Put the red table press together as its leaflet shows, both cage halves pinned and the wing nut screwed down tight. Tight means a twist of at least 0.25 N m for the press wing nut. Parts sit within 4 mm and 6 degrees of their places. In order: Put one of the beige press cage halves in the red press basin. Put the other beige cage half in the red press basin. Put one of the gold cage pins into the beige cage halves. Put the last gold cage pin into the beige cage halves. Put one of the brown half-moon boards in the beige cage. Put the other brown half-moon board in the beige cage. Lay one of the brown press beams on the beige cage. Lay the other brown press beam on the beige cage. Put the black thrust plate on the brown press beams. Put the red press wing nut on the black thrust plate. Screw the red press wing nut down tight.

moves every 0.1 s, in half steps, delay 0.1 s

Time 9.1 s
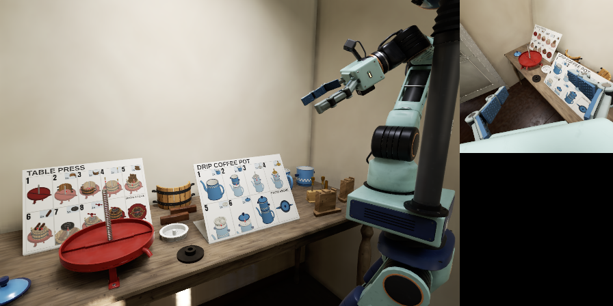C511 R553502419416553512506486599138e673465473

hold
Re488498512
Re467496529
Re453496540
Re448498541
Re444498539
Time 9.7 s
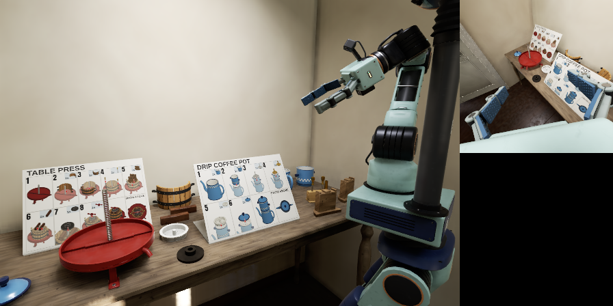C511 R553502419416553512506486599138e667464479

Re441498537
Re440498534
Re439500532
Re439502529
Re436502525
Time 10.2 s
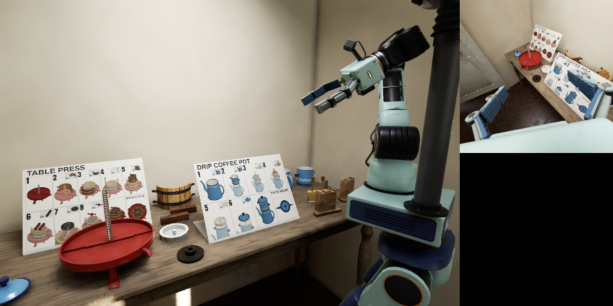C511 R553503419416553512506487599138e651464489

Re435504524
R500500500e432506520
Re431506518
R496500500496504500460e447502508
R486504504489512498460e479492492
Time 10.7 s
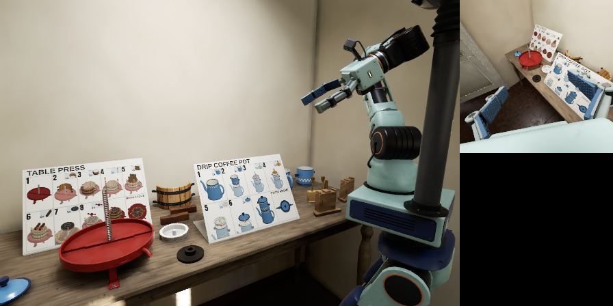C511 R553502419416553512506487599138e633466496

R476510509478526494460e503480476
R465516516465540493460e511470465
R450522526453552493460e511466458
R439528536446564493460e509462450
R435530543444568497460e507466446
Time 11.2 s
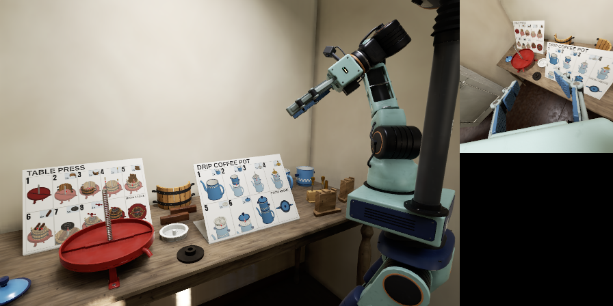C511 R541508424428565524546520586074e632458486

R435530550446570501460e503470448
R437532560450570503500e497472450
R433534570449574504500e493472449
R434538580448578509500e489474447
R438540589452578511500e486476445
